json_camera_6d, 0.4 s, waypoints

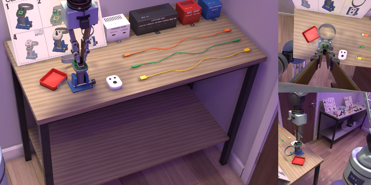R -233 -148 1843, -7 72 69, 90 -25 36, 13. Base. Camera 1342, 7 -72 -69
{"arm": {"position": [-0.233, -0.148, 1.843], "rotation": [-0.433, -0.642, 0.633, 0.899, -0.253, 0.358], "gripper": 0.013}, "base": [0.000, 0.000, 0.000]}

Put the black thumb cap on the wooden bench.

{"arm": {"position": [-0.213, -0.149, 1.813], "rotation": [-0.433, -0.642, 0.633, 0.899, -0.252, 0.358], "gripper": 0.000}, "base": [0.000, 0.000, 0.000]}
